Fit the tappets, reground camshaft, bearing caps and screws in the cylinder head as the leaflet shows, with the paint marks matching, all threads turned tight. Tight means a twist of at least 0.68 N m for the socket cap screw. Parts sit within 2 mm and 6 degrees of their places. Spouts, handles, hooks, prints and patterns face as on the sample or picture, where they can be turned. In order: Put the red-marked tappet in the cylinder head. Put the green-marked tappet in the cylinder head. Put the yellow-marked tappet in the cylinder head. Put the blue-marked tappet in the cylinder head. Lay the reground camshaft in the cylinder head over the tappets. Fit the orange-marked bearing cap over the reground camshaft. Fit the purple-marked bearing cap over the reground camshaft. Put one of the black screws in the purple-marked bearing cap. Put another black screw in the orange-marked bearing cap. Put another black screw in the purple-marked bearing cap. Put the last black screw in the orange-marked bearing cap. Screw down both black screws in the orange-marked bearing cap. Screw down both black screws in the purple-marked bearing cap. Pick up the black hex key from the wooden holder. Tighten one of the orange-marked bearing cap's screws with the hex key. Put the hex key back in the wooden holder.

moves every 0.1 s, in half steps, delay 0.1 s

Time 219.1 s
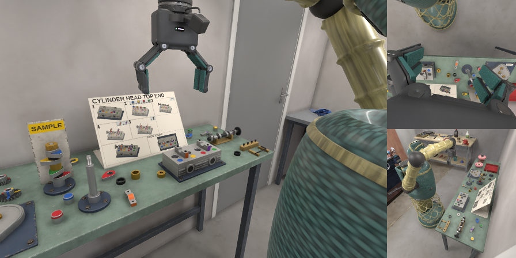C520 R491520359501600500408501460112e595458419

hold
B495500500
B482500500
B469500500
B464500500
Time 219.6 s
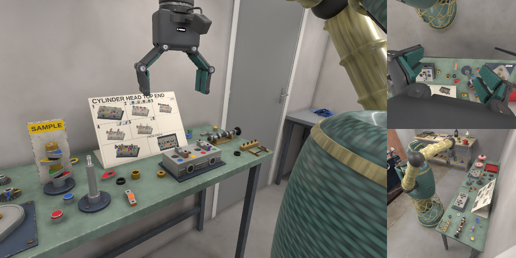C520 R493520353501600500408501460112e598458412

B471500500
B485500501
B496500509
B500500524
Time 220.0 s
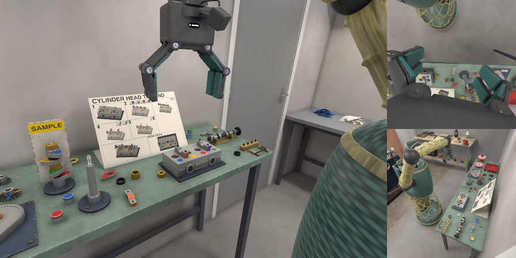C520 R496520345501600501409501460112e600458405

B500500542
R499500493 B500500555
B500500560
B500500559
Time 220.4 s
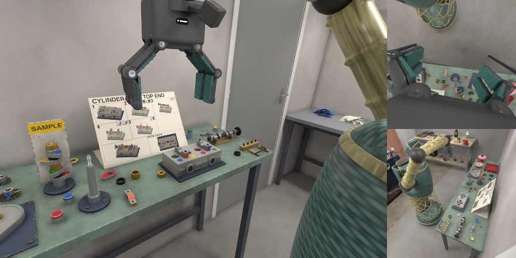C520 R491520328501600501416501446112e584458404

B501500553
B501500540
B500500522
hold
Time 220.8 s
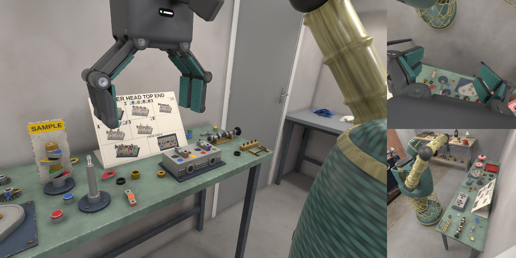C520 R488520315501600501423501436112e571458401

R504498502
hold
hold
hold
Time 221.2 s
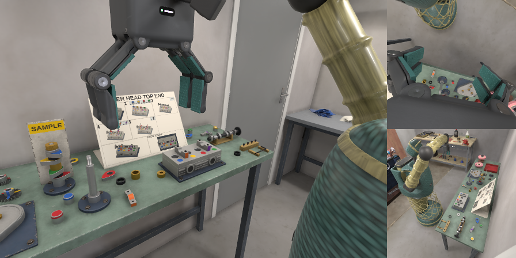C520 R488520315501600501423501436112e571458401

hold
hold
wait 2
R483516510500500500460
R465536522500500500460
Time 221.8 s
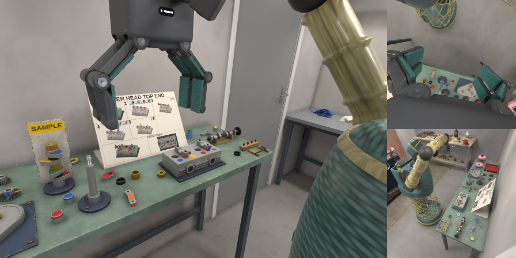C520 R488521315500600501423501436112e570458402

R447554534500500500460
R438562539500502500460
R436566540500502500474e460532512
R433568541e461532510
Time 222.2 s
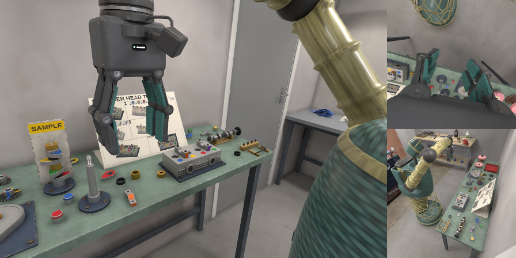C520 R476533323501600500423501437052e562465405

R433568541
R433568541
R432568543501502503500
R432566543e462540508
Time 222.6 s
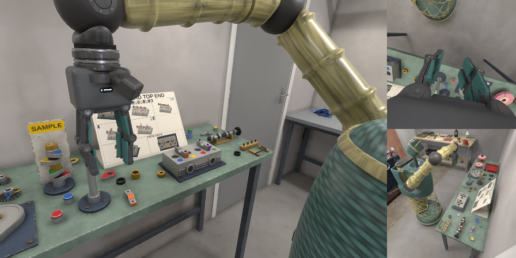C520 R462548332501600500422501437045e552475408

R435566542e461540505
R433566541e458544506
R433568541499502502500e459546505
R433568541e460548503
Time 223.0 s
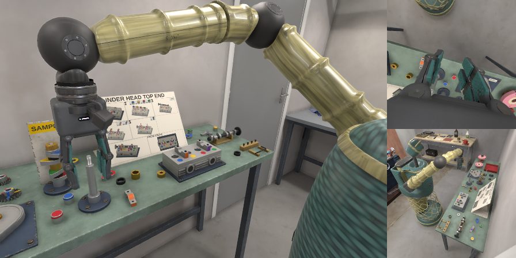C520 R449561341501600500422501437045e545482409

R432566543
R433568541
R433568541
R435568542501502503500
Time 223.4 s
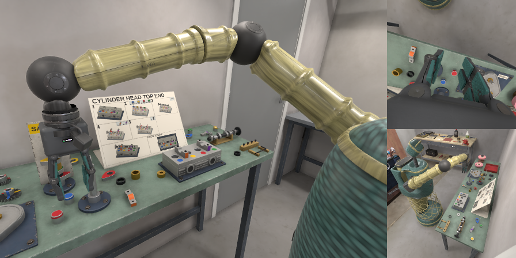C520 R432578351501600500421501438045e533498409

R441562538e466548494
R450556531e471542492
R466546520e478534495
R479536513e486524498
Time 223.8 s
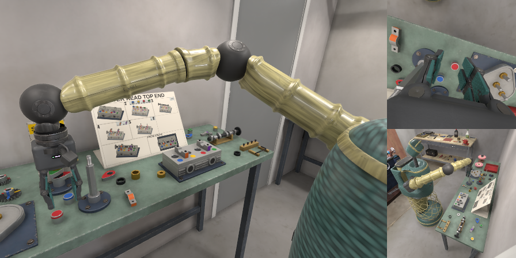C520 R421590358501600500421501439045e527506409

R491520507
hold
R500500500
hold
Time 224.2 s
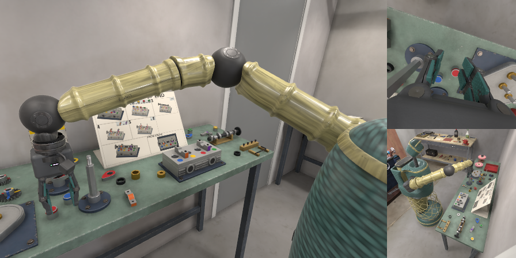C520 R419595360500600500421500439045e525509408

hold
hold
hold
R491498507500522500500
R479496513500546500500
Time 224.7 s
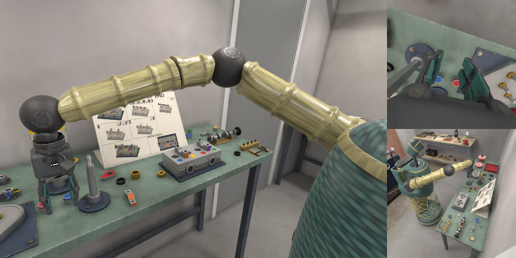C520 R418595360500600500420500441045e525509408

R472494514500566500500
R472494516500580500500e490488468
R473496517500584500500e489496474
R473494517500584500500e489514489
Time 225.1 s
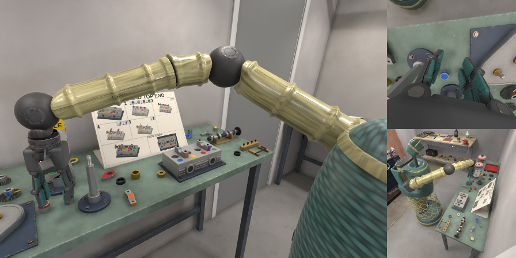C520 R412594364500600500401500490045e522508402

R473496517500586500500e488520493
R473498519500584500500e487522495
R474498515500578500500
R474502515499570502500e487518490
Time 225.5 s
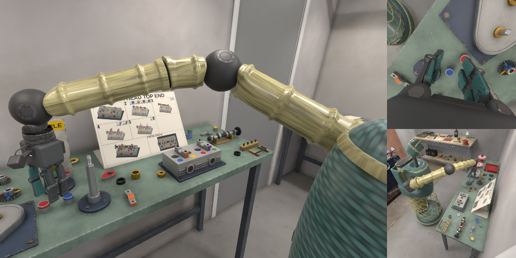C520 R406593368501600500414501552045e519513400

R479506513499554502500e489524500
R485510511500536500500e491524501
R491508505500518500500
R497504501
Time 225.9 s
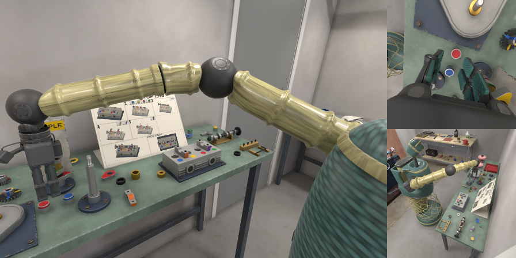C520 R402595370500600500437501578045e517517400

hold
hold
hold
hold
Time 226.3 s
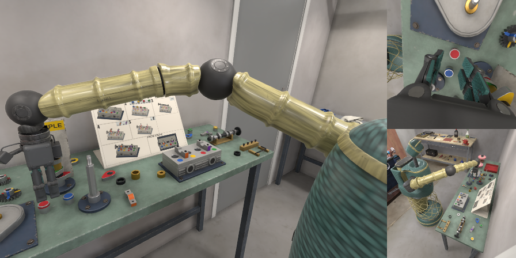C520 R402595371500600500439500579045e517517400

hold
R498514504
R496530505
R497538503
R497536501
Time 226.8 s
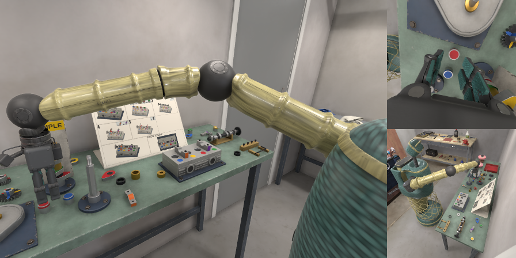C520 R401599371500600500439500579045e516520400

R500528500
R500518500
R500510500
hold
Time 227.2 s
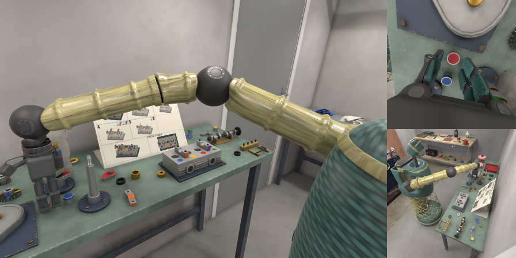C520 R401605371500600500439500579045e516523401

hold
hold
R502498501500500500460
R502500501500500500460
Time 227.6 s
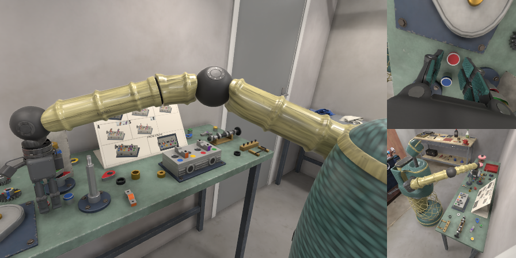C520 R401605371500600500439500579045e515523401

R500500500500500500460
hold
hold
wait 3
R500472500
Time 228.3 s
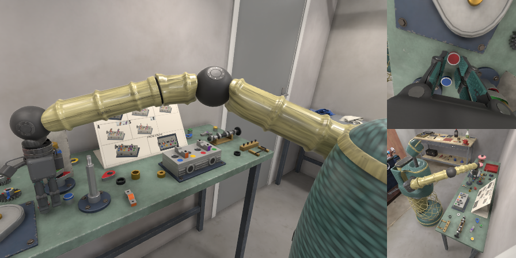C520 R401605372500600500439500579026e515523401

R500442500
R502416501
R503402499e513452484
R502396501e513456484
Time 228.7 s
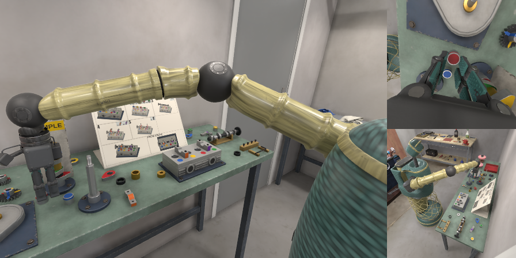C520 R401591372500600500439500579026e518515399

R506394502500502500500e511474500
R520402515500510500500e521470517
R537414531500522500500
R558438542500536500500
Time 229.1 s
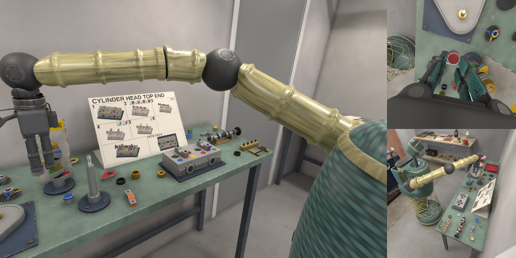C520 R403572373500600500441500581026e521509400

R576466551498550499500
R583492561499560497500
R584508563499568497500
R583514561498572499500e577446549
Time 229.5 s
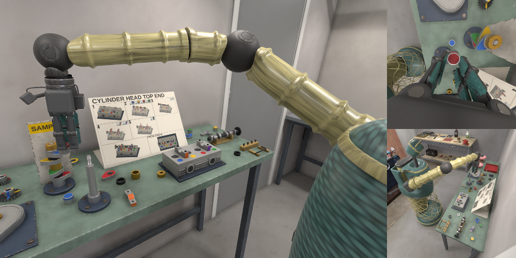C520 R421563386500600500480500598026e540494416

R586514560498576499500
R588512560499578497500
R585514561499580497500
R581514560499582497500
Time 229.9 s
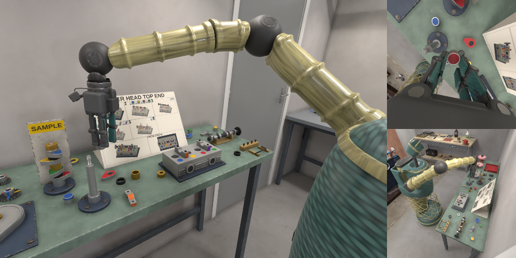C520 R438566397499600500531500595026e553485422

R580512557501582498500e569448505
R580512557500582500500e569448496
R580512557500582500500e567452495
R581512560499582497500e562456491
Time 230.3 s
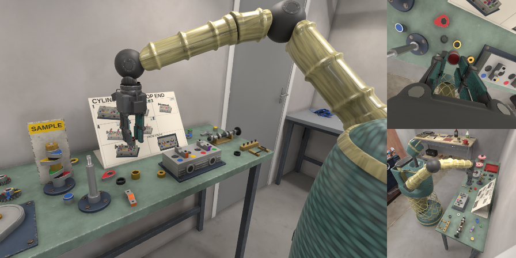C520 R456569410499600500581501559026e569474424

R581512560499582497500e561460493
R582512558501582498500e567476515
R584512559501580498500
R584514563500576500500e568482513
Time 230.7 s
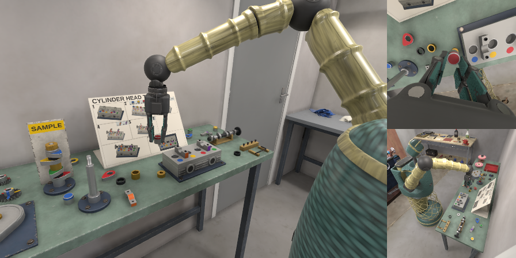C520 R476573425500600500600500492026e588464425

R583512561500572500500e570490518
R584514559499568497500e566490512
R584516559499562497500e566498523
R574520552501552498500e560502523
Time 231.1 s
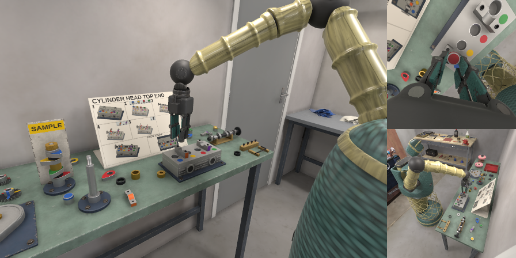C520 R495576438500600499581500441026e604463430

R562526548501540498500e542498509
R542530530501526498500
R522528516500514500500
R508518506
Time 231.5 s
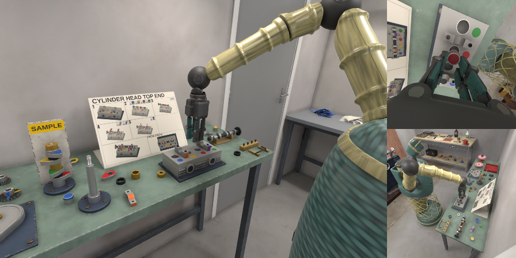C520 R507581447500600499563500422026e609463431

R503506503
hold
hold
hold
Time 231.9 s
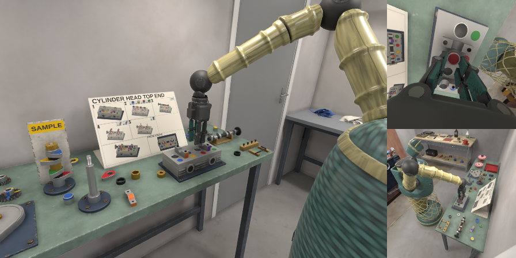C520 R508584448500600499561500421026e610463432

hold
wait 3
R499500497
hold
hold
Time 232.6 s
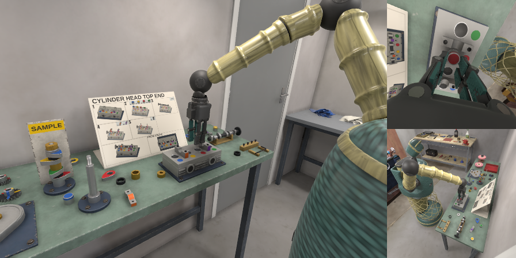C520 R508584447500600499562500421026e609463432

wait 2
R499502497
R497508497
R495510496
R496510494
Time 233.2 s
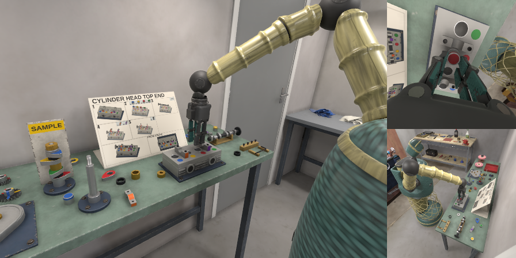C520 R508585447500600499562500421026e608464432

R498510495
R498510495
R499510497
R499510497
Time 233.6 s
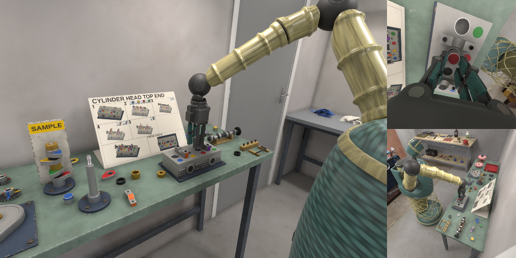C520 R507587446500600499561500421026e607464432

R501510498
R500508500
R498508499
R499510497
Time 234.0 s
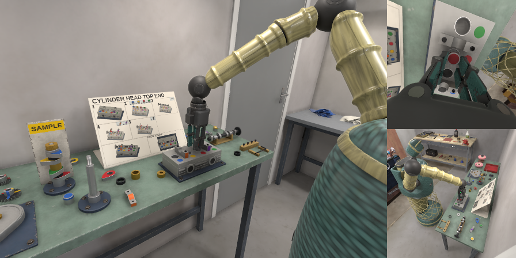C520 R507589446500600500562500421026e606465433

R499510497
R499510497
R499510497500500500500
R499508497
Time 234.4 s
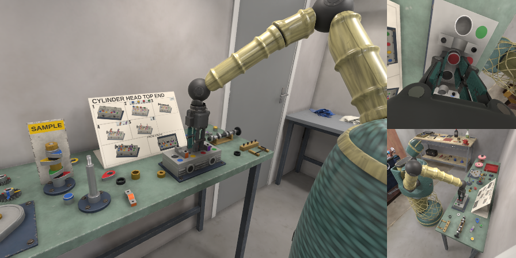C520 R507592446500600500562500421026e605465433

hold
hold
R499500497500500500518
hold
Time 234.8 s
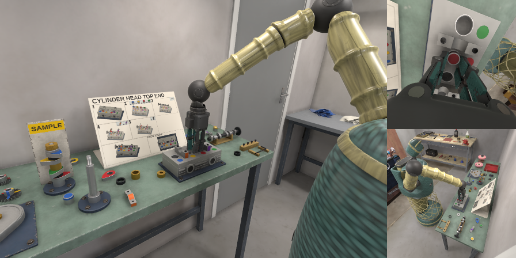C520 R507593446500600500562500421026e604465433

R498498499
hold
hold
hold
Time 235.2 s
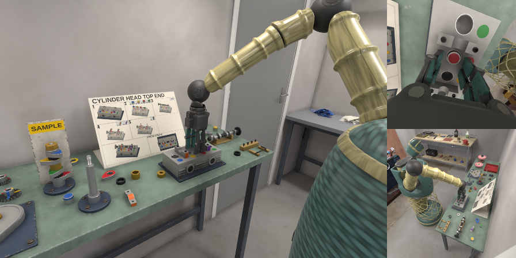C520 R507593446500600500562500421044e604465433

hold
R501474503
R500448511
R499440539
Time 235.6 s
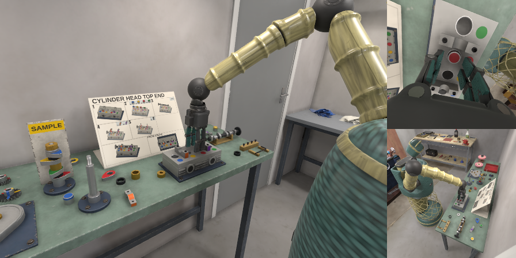C520 R507589447500600500562500421044e605465432

R496452568
R494478593
R493500601
R492512603
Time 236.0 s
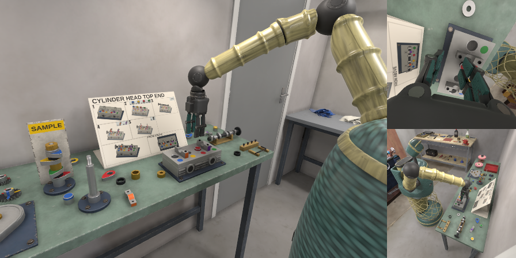C520 R506581466500600500562500421044e609469438

R493516601
R494518602
R494518602
R493518601
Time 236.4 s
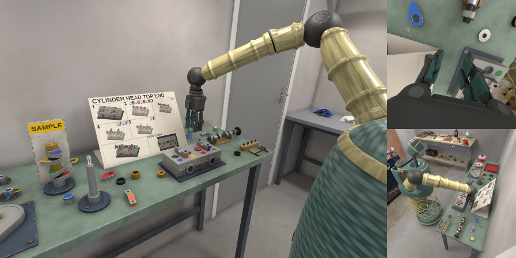C520 R505585488500600499562499421044e607479447

R492518603502502501500
R494518604
R494518602
R493518601
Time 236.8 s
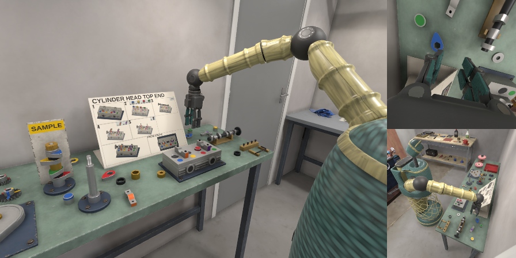C520 R503588508500600499561499421044e603487453

R492520598
R493520590
R496520578
R496522557
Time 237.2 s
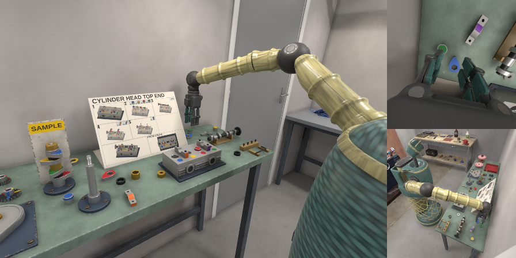C520 R502592529500600499561499421044e596500460

R496522535
R496514516
hold
hold
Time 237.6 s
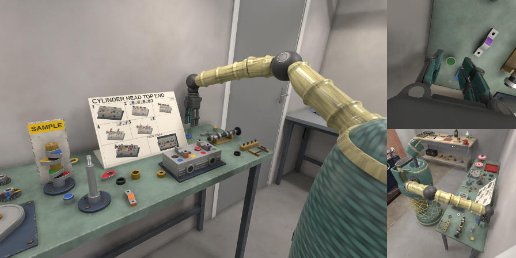C520 R502596536500600500561500421044e592508463

hold
hold
hold
hold
R504514502
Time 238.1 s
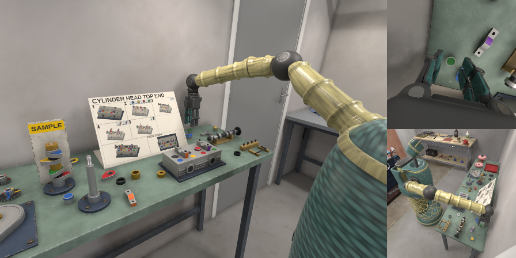C520 R502596536500600500561500421044e592508462

R509528504
R508536506
R503532503
R500524500
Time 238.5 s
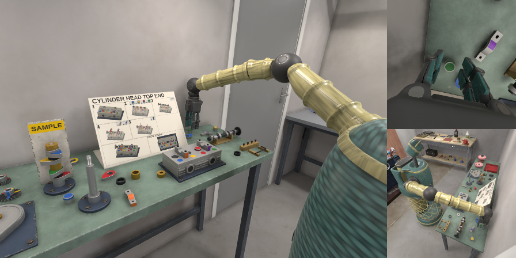C520 R503602537500600500561500421044e593510464

R501516498
R501508498
hold
hold
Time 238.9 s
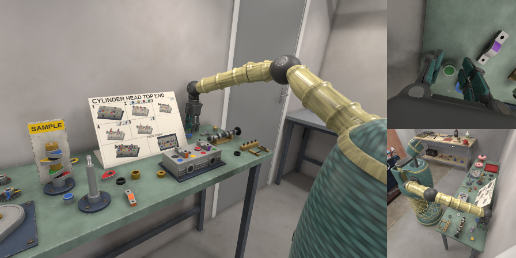C520 R503605537500600500561500421044e592512464

hold
R500498500500500500460
R500498500500500500460
R498500499500500500460
hold
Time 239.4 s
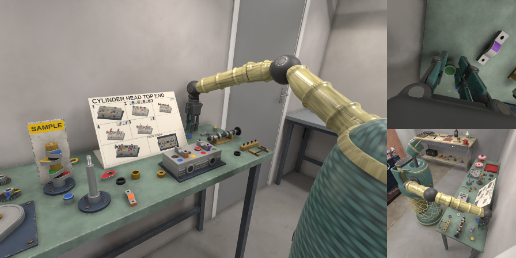C520 R503605537500600500561500421026e592512464

hold
R501500498
hold
hold
hold
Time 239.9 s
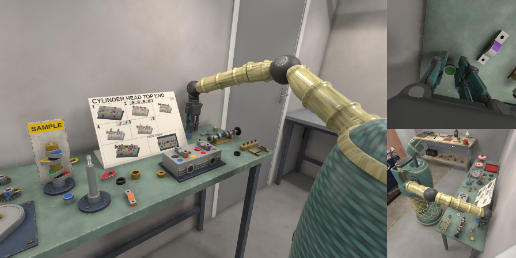C520 R503605537500600500561500421026e592512464

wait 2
R501470498
R501440492
R507418473e517444479
R514414450
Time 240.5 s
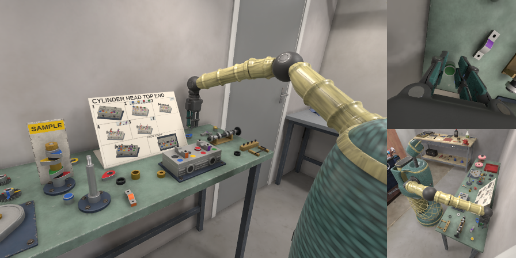C520 R504595534500600500561500421026e595505462

R521432424
R526458407
R530478398
R529486393
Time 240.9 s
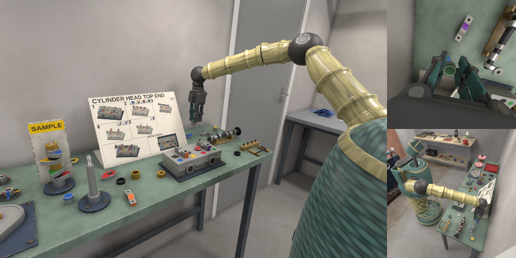C520 R509584515500600501561501421026e607488455

R530490391
R530492391
R529494393
R529494393
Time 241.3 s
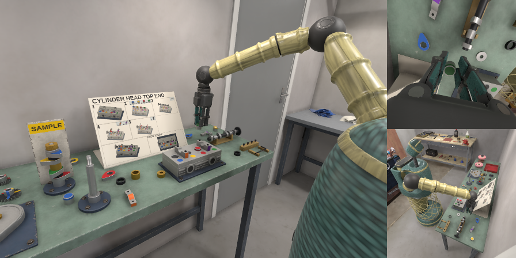C520 R516582492499600501561501421026e617477448

R532494392
R529496393
R526502400
R524508412
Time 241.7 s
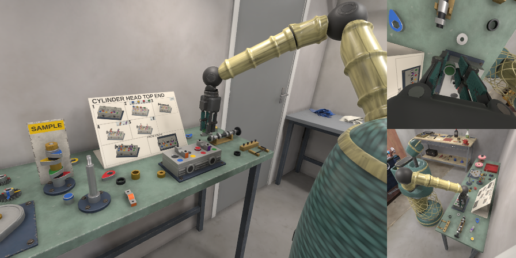C520 R522582472499600501561501421026e623470441

R517518438e504482480
R510526465
R502520486
hold
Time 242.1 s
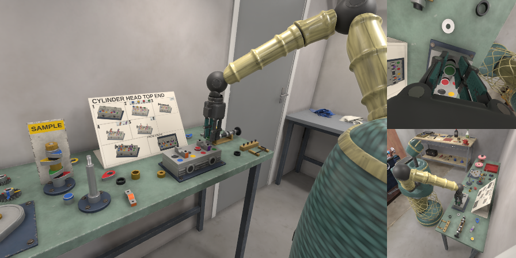C520 R525586460500600500561500421026e625465437

R501500498
hold
hold
hold
hold
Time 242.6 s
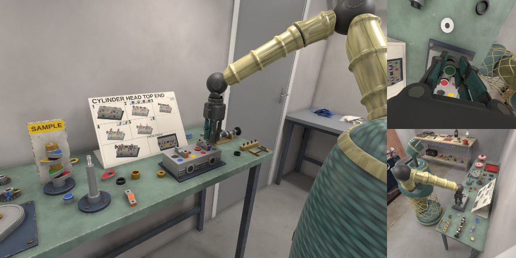C520 R525586460500600500561500421026e625465437

R500500500
R500504500
R499508502
R499508502
R500508500
